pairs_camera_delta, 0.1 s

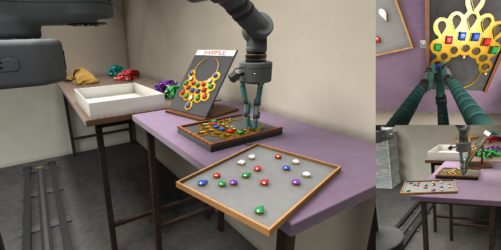R 215 -8 919, 2 95 30, -96 -6 27, 16. Camera 325, -3 -95 -30

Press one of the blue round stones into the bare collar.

position x=+2 y=+8 z=+2 grip=-7
